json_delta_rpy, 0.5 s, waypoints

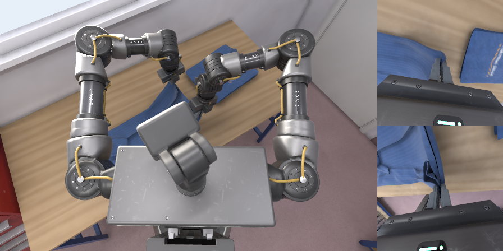R 397 -27 177, -12 18 -98, 52 -83 -22, 6. L 574 93 178, 17 2 -99, 53 -85 7, 4. Base. Camera -33 -6 1021, 41 2 -91, 1 -100 -2

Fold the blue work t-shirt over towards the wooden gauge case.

{"right": {"position": {"x": -25.6, "y": 40.3, "z": 47.9}, "rotation": {"roll": -2.2, "pitch": 4.5, "yaw": -0.2}}, "left": {"position": {"x": -26.3, "y": 40.6, "z": 48.7}, "rotation": {"roll": -6.5, "pitch": -2.9, "yaw": -1.0}, "grip": 0.00}, "base": {"forward": 0.1, "left": 0.0, "turn_left": 0.0}}
